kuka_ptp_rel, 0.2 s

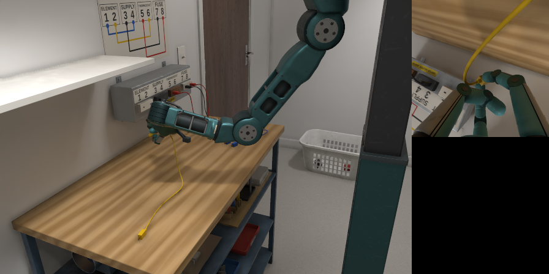R joints -25 29 80 -66 -108 -37, 621 39 137, 71 -39 -59, 50 87 1, 20, tips 0 29 104, 11 6 149, -11 7 150. Torso joints 718. Base. Camera -57 1010 603, 40 -83 -39, -90 -43 -4

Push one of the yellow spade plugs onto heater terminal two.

PTP_REL {A1 2.41, A2 -1.21, A3 -1.53, A4 -7.44, A5 2.80, A6 7.64}
GRIP(5.4)
